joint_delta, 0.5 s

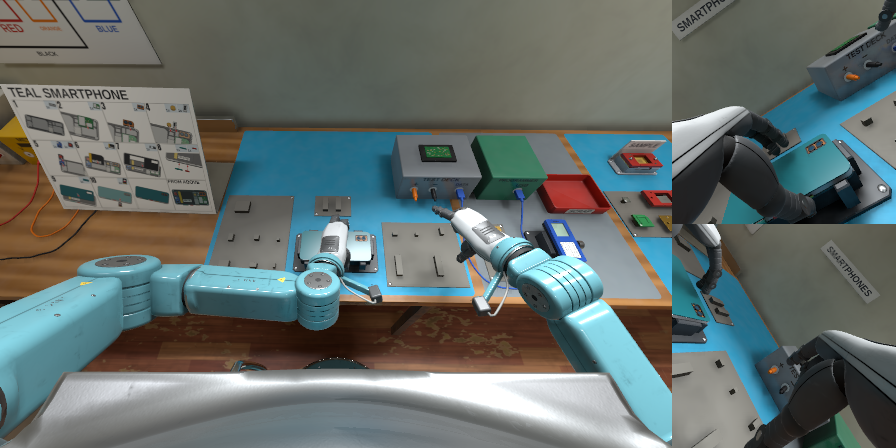R joints -15 33 -4 134 19 -45 1, 415 -239 106, 42 1 -91, 82 41 39, 71, tips 15 -12 123, 16 105 124, 6 44 74. L joints 47 18 -94 111 -18 -87 102, 413 -20 52, 33 -20 -92, -94 -6 -33, 68, tips 15 -5 125, 21 -88 126, 4 -88 126. Torso joints 306. Base. Head 0 58. Camera 137 0 587, 53 0 -85, 0 -100 0

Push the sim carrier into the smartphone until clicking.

R500500500500500500500499t500500500i500500500m500500500 L491499495501484493504484t501492500i500498500m500498500 B500500500 E500499
